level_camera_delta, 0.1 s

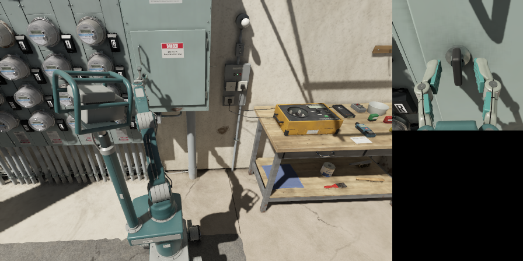R -386 538 1428, -5 0 100, 100 1 5, 35. Base. Camera 995, -1 58 81, 100 1 0

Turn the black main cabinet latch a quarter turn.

R500500500500500500465 B500500500
